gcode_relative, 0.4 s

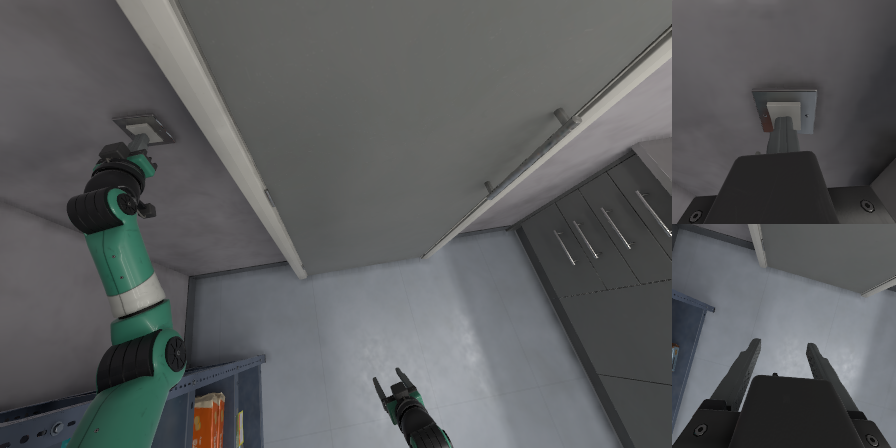R 151 -145 863, 34 12 -93, 34 -94 0, 59. L 647 424 1254, 89 30 -34, 32 -95 0, 0. Base. Head 0 66. Camera 260 0 1674, 41 0 -91, 0 -100 0

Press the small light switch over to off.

T2 G91 G1 X5.0 Y1.4 Z0.2
